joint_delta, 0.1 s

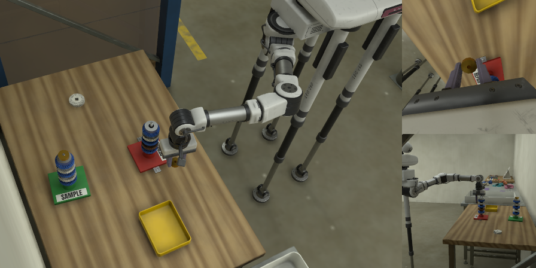R joints -62 104 94 76 76 90 -94, 793 242 113, 0 0 -100, 99 -17 0, 33. Torso joints 567. Camera 1291 928 1457, -38 -45 -81, -86 49 14

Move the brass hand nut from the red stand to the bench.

R484464516502532475646492
